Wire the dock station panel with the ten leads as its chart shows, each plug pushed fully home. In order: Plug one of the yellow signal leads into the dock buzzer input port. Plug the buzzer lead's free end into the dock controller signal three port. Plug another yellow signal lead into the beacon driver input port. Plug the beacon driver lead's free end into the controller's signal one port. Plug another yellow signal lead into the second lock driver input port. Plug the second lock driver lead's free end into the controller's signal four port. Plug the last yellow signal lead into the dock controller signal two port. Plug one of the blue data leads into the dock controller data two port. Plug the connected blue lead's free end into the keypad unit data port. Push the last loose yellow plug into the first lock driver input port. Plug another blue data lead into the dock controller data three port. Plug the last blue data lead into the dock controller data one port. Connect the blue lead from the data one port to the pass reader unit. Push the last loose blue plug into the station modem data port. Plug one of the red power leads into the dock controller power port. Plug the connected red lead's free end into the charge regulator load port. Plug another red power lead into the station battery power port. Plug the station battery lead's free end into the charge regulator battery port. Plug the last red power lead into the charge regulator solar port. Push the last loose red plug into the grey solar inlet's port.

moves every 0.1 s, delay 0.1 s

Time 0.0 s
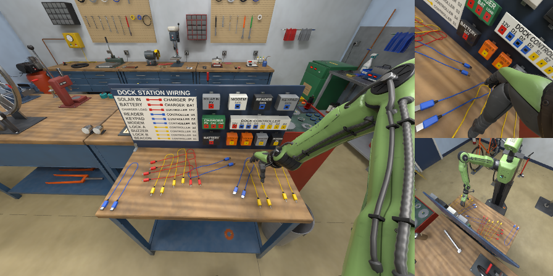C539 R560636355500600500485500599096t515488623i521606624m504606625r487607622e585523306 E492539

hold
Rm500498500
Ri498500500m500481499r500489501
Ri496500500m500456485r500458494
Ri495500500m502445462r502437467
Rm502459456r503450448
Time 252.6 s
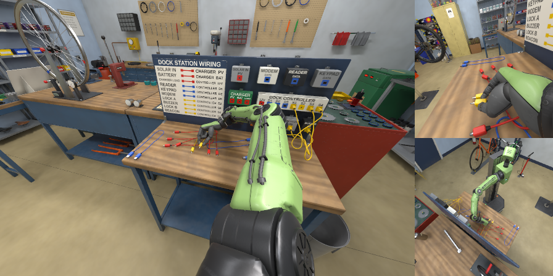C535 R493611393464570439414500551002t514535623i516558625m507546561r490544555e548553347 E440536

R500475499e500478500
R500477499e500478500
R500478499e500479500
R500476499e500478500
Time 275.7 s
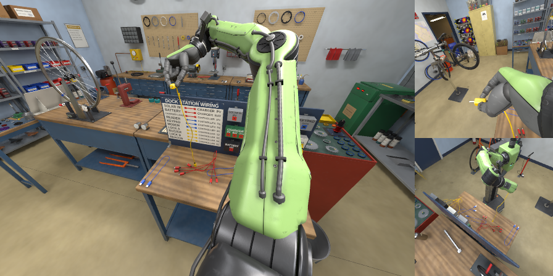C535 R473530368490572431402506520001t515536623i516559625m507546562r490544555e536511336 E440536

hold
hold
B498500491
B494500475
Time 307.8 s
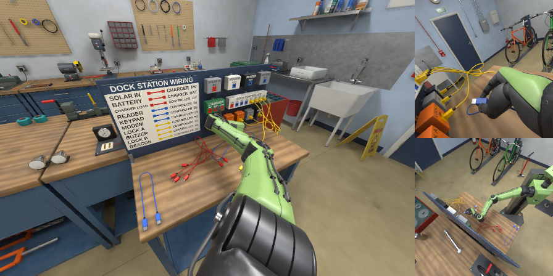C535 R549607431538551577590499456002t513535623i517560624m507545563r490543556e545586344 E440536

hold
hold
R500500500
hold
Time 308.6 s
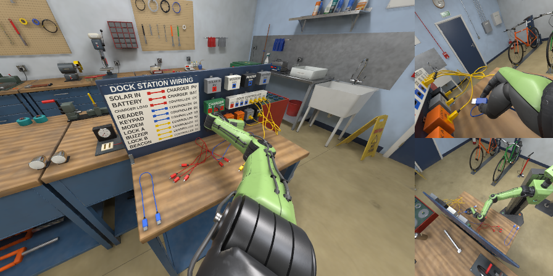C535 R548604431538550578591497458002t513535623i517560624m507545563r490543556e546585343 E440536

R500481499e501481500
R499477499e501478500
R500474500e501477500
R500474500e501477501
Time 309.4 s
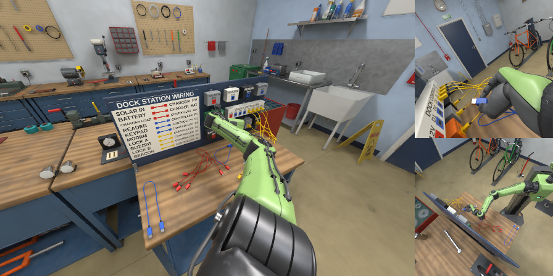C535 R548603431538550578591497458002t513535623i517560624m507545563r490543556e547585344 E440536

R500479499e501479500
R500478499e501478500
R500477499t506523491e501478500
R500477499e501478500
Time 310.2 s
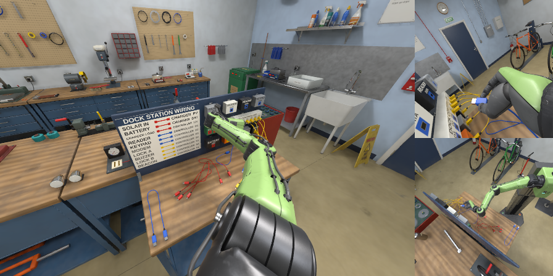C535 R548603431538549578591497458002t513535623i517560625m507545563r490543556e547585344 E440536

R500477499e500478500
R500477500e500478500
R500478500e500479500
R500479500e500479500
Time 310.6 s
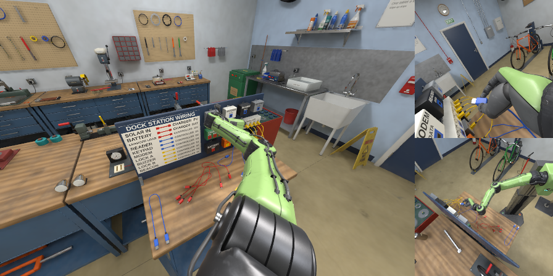C535 R548603431538549578591497458002t513535623i517560625m507545563r490543556e547585344 E440536

R500479499e500479500
R500478499e500478500
R500478499e500478500
R500481500e500480500
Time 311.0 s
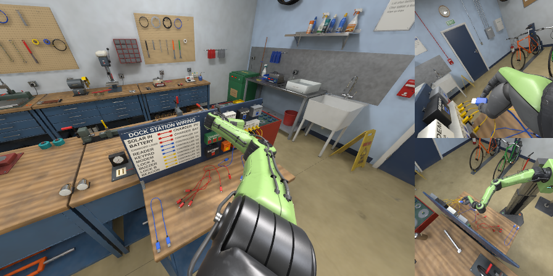C535 R548603431538549578591497458002t513535623i517560625m507545563r490543556e547585344 E440536

R500484500e500482499
R500489500e500487499
R500493500e500492500
hold
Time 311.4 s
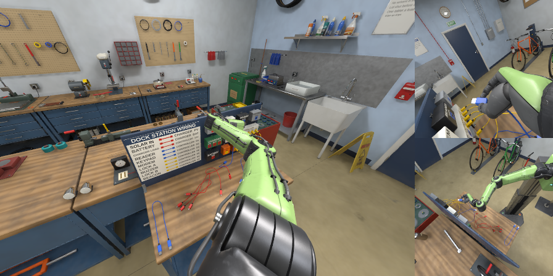C535 R548605431538549578591497458002t513535623i517560625m507545563r490543556e547585343 E440536

hold
hold
hold
hold
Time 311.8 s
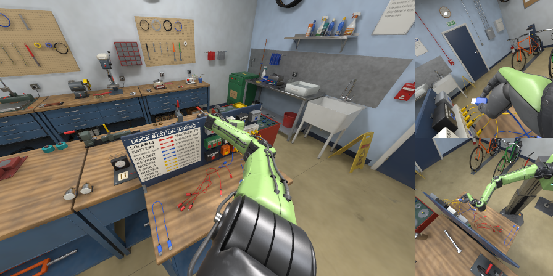C535 R548605431538549578591497458002t513535623i517560625m507545563r490543556e547585343 E440536

hold
hold
hold
hold
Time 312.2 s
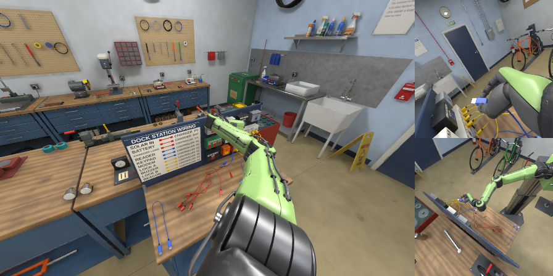C535 R548605431538549578591497458002t513535623i517560625m507545563r490543556e547585343 E440536

hold
hold
hold
hold
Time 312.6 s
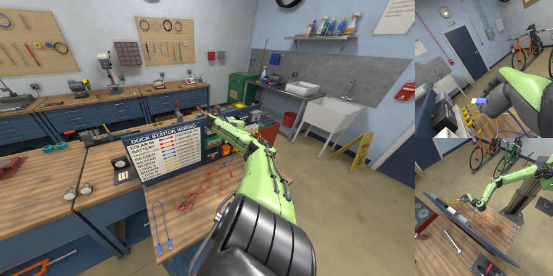C535 R548605431538549578591497458002t513535623i517560625m507545563r490543556e547585343 E440536

hold
R497491500500497498500
R493482501501494495500
R487473502501490492500
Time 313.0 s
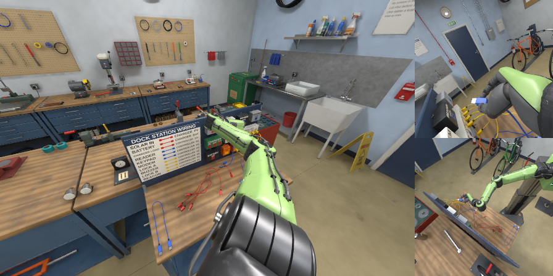C535 R548603431537549579591496460002t513535623i517560625m507545563r490543556e547585343 E440536

R482468502500487490500
R477466500499487490500
R474467499498487490500
R473469498497487490500
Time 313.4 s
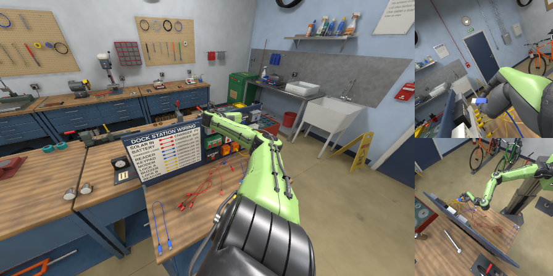C535 R540590432529544585596483476002t513535623i517560625m507545563r490543556e551578344 E440536

R472469497496487491500
R472469496495487491500t504522491i503476489
R473468495494487490500
R474467493494488490500
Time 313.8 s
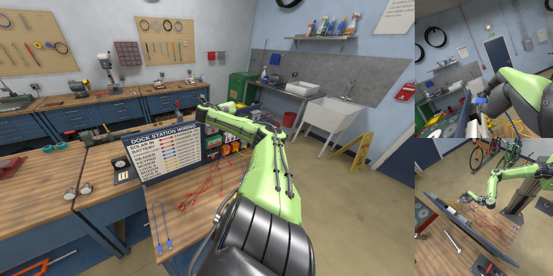C535 R528577431518546587595469496002t513535623i517560625m507545563r490543556e552571345 E440536

R476467492494488491500
R478465491494489490500
R481465490495490490500
R487471491496492493500
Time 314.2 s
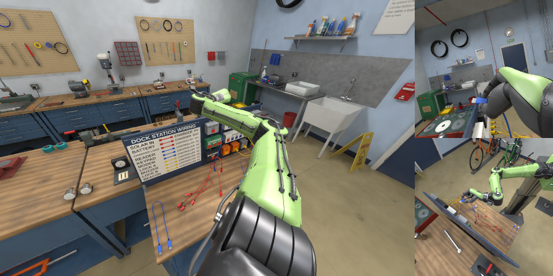C535 R517562427510552585588455517003t513535623i516560624m507545563r490543556e552566346 E440536

R492480494497495495500
R496490497
R499497500500499499500
hold
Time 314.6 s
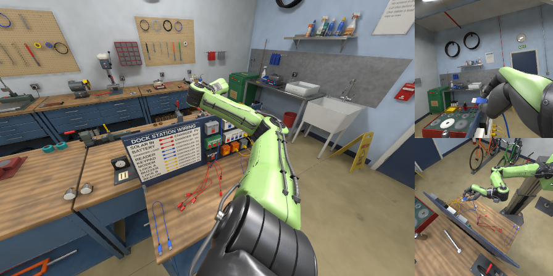C535 R513553424508555583582449526003t513535623i516560624m507545563r490543556e551565346 E440536

R500500500t503522491
hold
hold
hold
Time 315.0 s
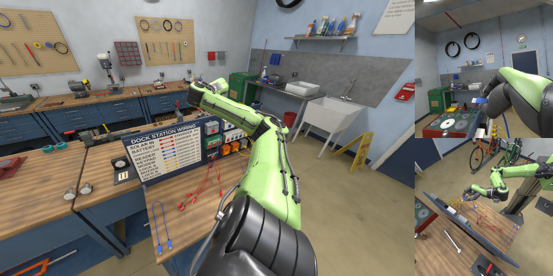C535 R513553424508555583582449526003t513535623i516560624m507545563r490543556e551564346 E440536

hold
hold
hold
hold
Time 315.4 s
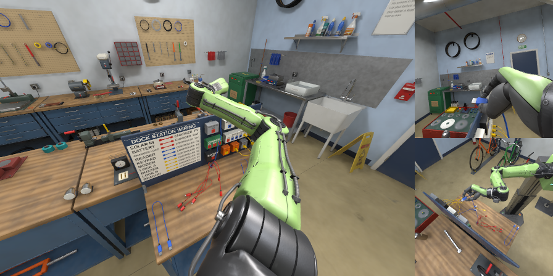C535 R513553424508555583582449526003t513535623i516560624m507545563r490543556e551564346 E440536

hold
Rt502522491
hold
hold
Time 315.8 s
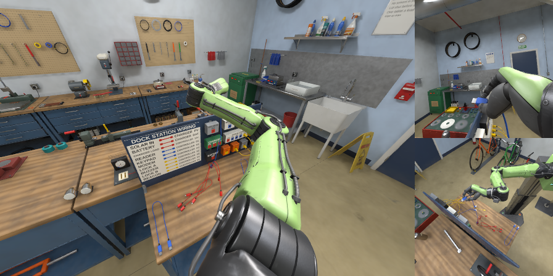C535 R513553424508555583582449526002t512535623i516560624m507545563r490543556e551564346 E440536

hold
hold
hold
hold
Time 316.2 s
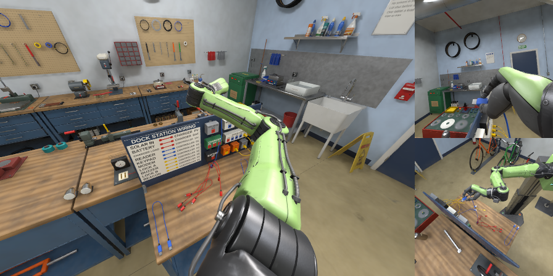C535 R513553424508555583582449526002t510535623i516560624m507545563r490543556e551564346 E440536

hold
hold
hold
hold
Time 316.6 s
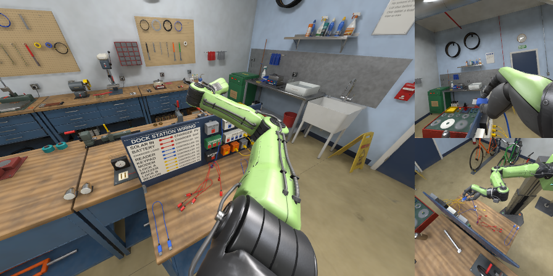C535 R513553424508555583582449526002t510535622i516560624m507545563r490543556e551564346 E440536

hold
hold
hold
hold
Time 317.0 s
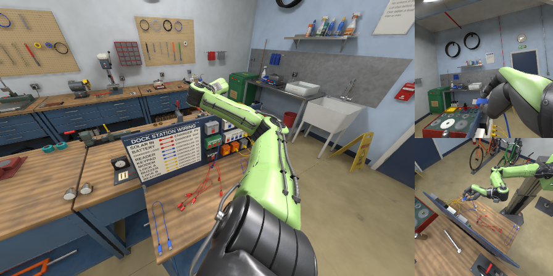C535 R513553424508555583582449526002t510535622i516560624m507545563r490543556e551564346 E440536

Rt506522491
hold
hold
hold
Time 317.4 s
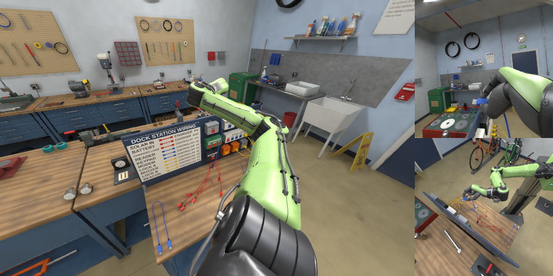C535 R513553424508555583582449526002t511535623i516560624m507545563r490543556e551564346 E440536

hold
hold
hold
hold
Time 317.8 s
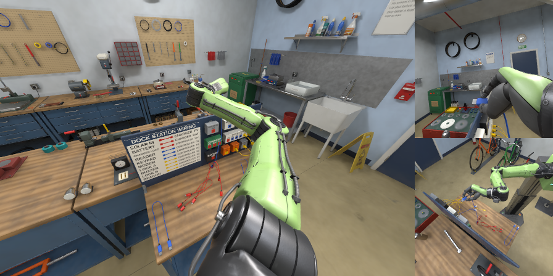C535 R513553424508555583582449526002t511535623i516560624m507545563r490543556e551564346 E440536

hold
hold
hold
hold
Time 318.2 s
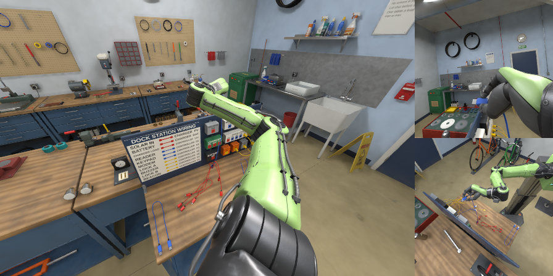C535 R513553424508555583582449526002t511535623i516560624m507545563r490543556e551564346 E440536

hold
hold
hold
hold
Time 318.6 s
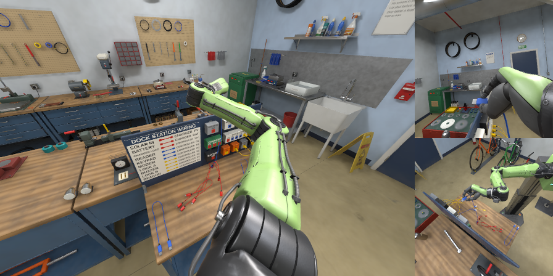C535 R513553424508555583582449526002t511535623i516560624m507545563r490543556e551564346 E440536

hold
hold
hold
hold
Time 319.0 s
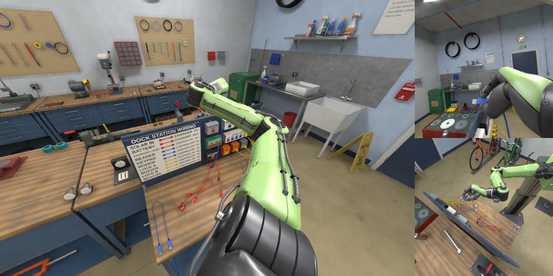C535 R513553424508555583582449526002t511535623i516560624m507545563r490543556e551564346 E440536

hold
hold
hold
hold
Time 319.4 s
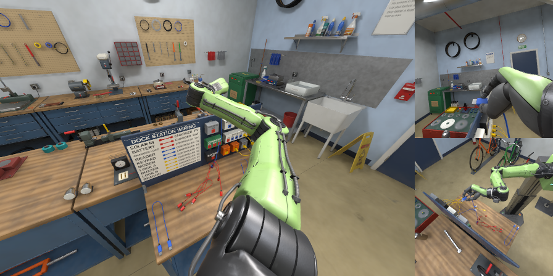C535 R513553424508555583582449526002t511535623i516560624m507545563r490543556e551564346 E440536

hold
hold
hold
hold
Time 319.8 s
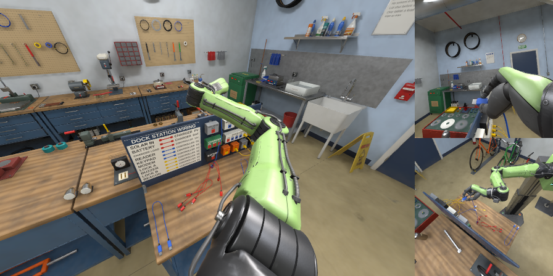C535 R513553424508555583582449526002t511535623i516560624m507545563r490543556e551564346 E440536

hold
hold
hold
hold
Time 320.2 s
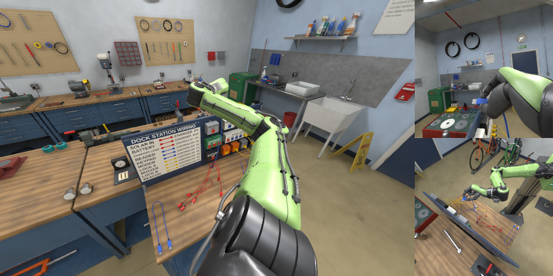C535 R513553424508555583582449526002t511535623i516560624m507545563r490543556e551564346 E440536

hold
hold
hold
hold
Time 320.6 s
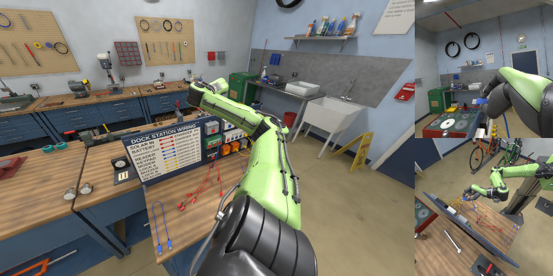C535 R513553424508555583582449526002t511535623i516560624m507545563r490543556e551564346 E440536

hold
Rt506522491
hold
hold
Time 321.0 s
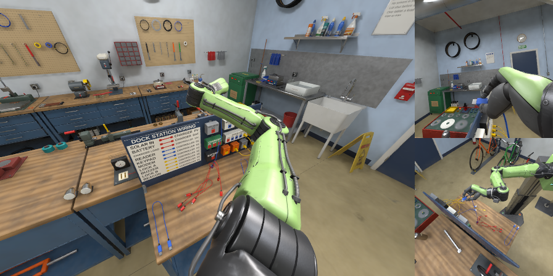C535 R513553424508555583582449526002t511535623i516560624m507545563r490543556e551564346 E440536

hold
hold
hold
hold
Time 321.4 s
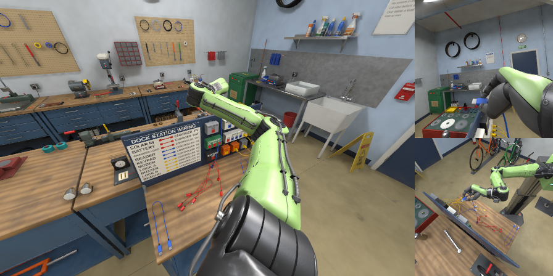C535 R513553424508555583582449526002t512535623i516560624m507545563r490543556e551564346 E440536

R496505499502500503500
R493513498504500506500
R489521497507499509500
R487526495509499511500
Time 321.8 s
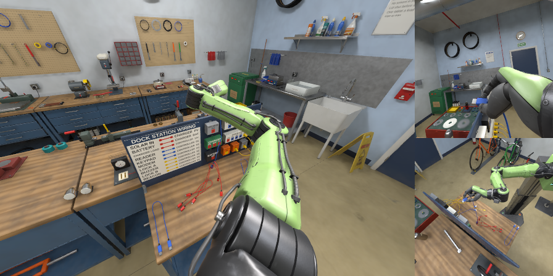C535 R512556424505553585584452525002t512535623i516560624m507545563r490543556e551565346 E440536

R488529493508499511500
R489529491507498511500
R488529489506497510500
R488527487505496507500
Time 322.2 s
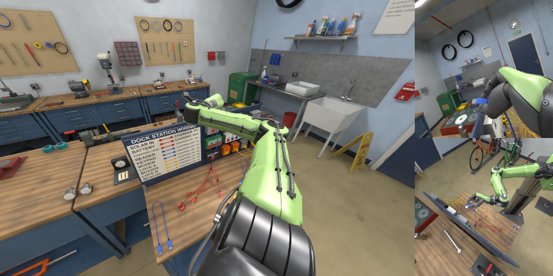C535 R506568421495542591591464521002t512535623i516560624m507545563r490543556e553567345 E440536

R488525485503495504500
R487524483501494501500
R486523482499493499500
R487521481498492498500
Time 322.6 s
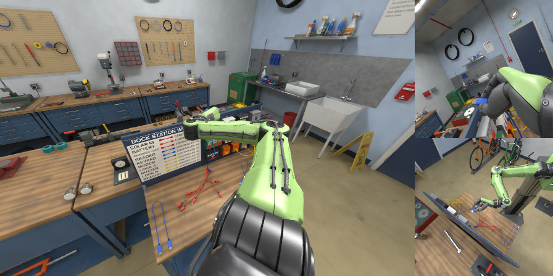C535 R501579415485536592591469527002t512535623i516560624m507545563r490543556e554566344 E440536

R487521480497492497500
R488521480495492497500
R489520480495493497500
R490519480495493497500
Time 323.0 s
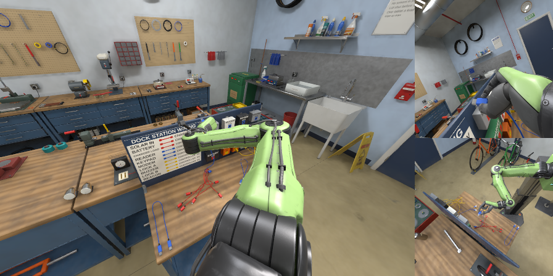C535 R495589406476540588586467539002t512535623i516560624m507545563r490543556e555566344 E440536

R493515483496494497500
R495511488497496498500
R497505494498498499500
hold
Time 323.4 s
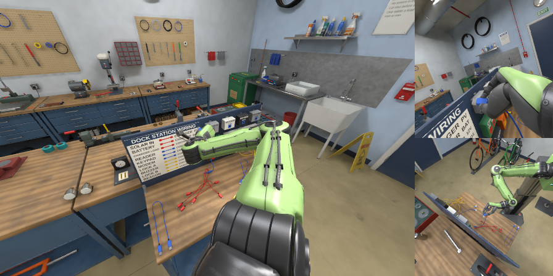C535 R492595399470546584581466548002t512535623i516560624m507545563r490543556e555566344 E440536

hold
hold
hold
hold
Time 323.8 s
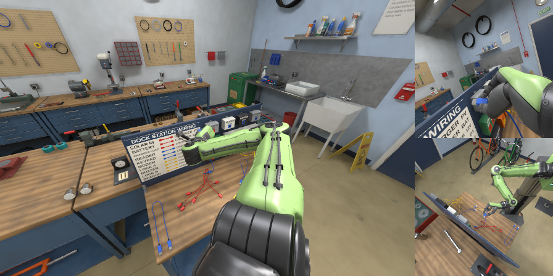C535 R491596399470547583581466548002t512535623i516560624m507545563r490543556e556567344 E440536

hold
hold
hold
hold
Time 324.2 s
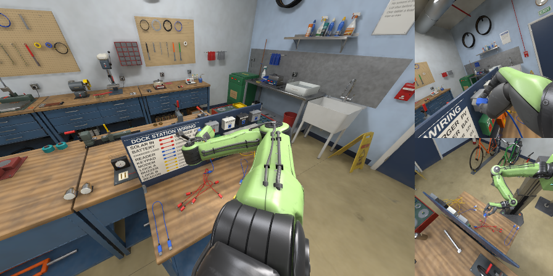C535 R491596399470547583581466548002t512535623i516560624m507545563r490543556e556567344 E440536

hold
hold
hold
hold
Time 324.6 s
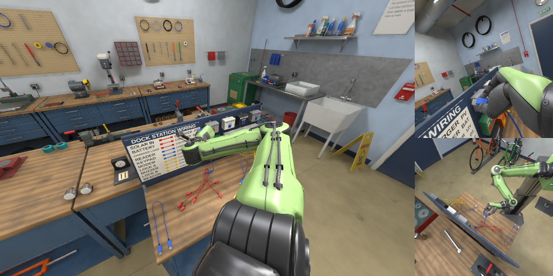C535 R491596399470547583581466548002t512535623i516560624m507545563r490543556e556567344 E440536

R502495505501502500500
R504488511503504501500
R506481517504506501500
R508476522504507501500
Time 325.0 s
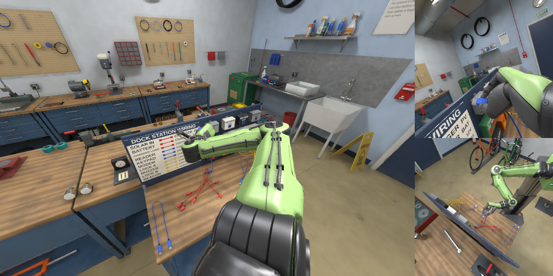C535 R492594401472545585582466545002t512535623i516560624m507545563r490543556e555567344 E440536

R510474523504508501500
R512473522504508501500
R513472520503508500500
R514472519502508499500
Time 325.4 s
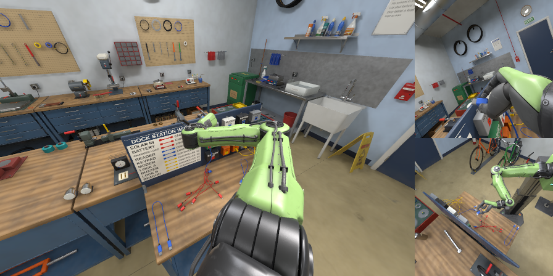C535 R497582411481540590587465534002t512535623i516560624m507545563r490543556e555567344 E440536

R515471518501508499500
R516471517500507499500
R517471515499507499500
R519471514498507499500
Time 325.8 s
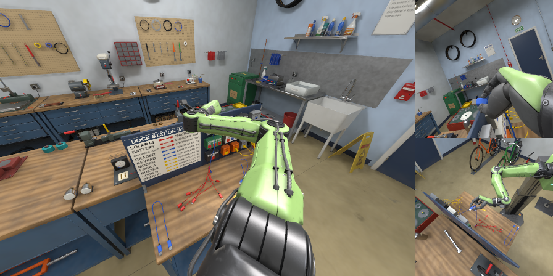C535 R504570420492540591590463524002t512535623i516560624m507545563r490543556e553566345 E440536

R520470512497507498500
R520471511496506498500
R517477508496504498500
R512485504497503498500
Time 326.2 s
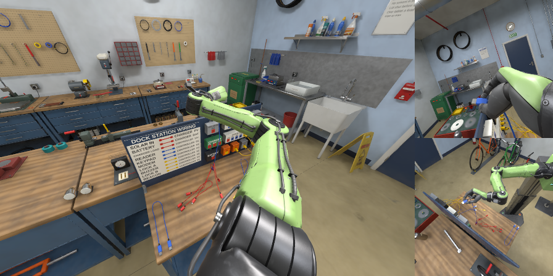C535 R513557425502545589591462517002t512535623i516560624m507545563r490543556e552565346 E440536

R506492501
R502497500
R500499500500500500500
hold
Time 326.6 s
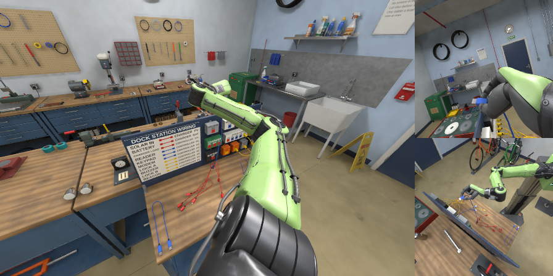C535 R516553427505547588591461515002t512535623i516560624m507545563r490543556e551564346 E440536

hold
hold
hold
hold
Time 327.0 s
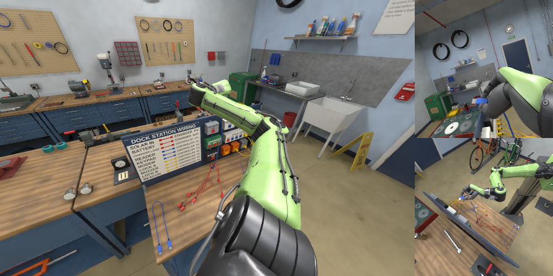C535 R516553427505548588591461515002t512535623i516560624m507545563r490543556e551565346 E440536

hold
hold
hold
hold
